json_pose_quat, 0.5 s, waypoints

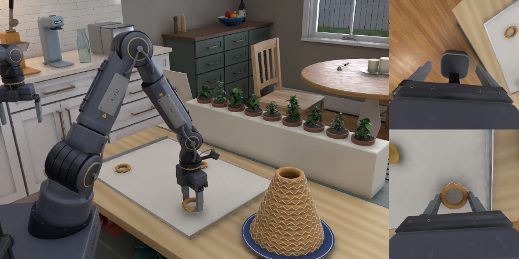R 216 -510 38, 0 0 -100, -87 -50 0, 66. L 443 49 275, 0 0 -100, 0 -100 0, 110. Base. Camera -877 -462 728, 93 -5 -37, -8 -100 -4
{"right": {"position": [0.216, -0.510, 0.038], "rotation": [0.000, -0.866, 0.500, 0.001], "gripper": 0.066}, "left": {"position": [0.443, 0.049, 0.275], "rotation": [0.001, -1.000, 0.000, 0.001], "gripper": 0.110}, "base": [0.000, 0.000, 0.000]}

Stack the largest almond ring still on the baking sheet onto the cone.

{"right": {"position": [0.170, -0.586, 0.168], "gripper": 0.057}}
